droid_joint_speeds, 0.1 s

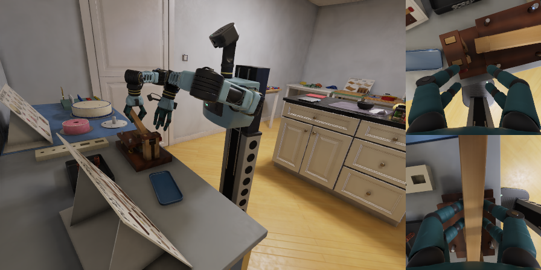R joints 95 42 -88 99 -90 101 51, 484 -186 153, 1 -13 -99, -99 -11 0, 23, tips 19 -20 130, 19 20 131, -19 20 130, -19 -20 131. L joints 109 21 -94 116 -90 88 1, 399 9 175, 30 2 -95, -7 -100 -4, 45, tips 19 31 131, 19 -31 131, -19 -31 131, -19 31 131. Torso joints 633. Base. Camera 616 859 494, -43 -82 -38, -90 44 7

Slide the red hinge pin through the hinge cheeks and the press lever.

[-0.01, -0.08, -0.02, -0.04, -0.02, 0.02, 0.07, 0.92, 0.000, 0.000, 0.000, 0.000, 0.000, 0.000, 0.000, 0.000, 0.000, 0.000, 0.000, 0.000, 0.01, 0.11, -0.06, 0.30, -0.12, 0.04, 0.75, 0.59, 0.000, 0.000, 0.000, 0.000, 0.000, 0.000, 0.000, 0.000, 0.000, 0.000, 0.000, 0.000, 0.000, 0.000, 0.000, 0.00]
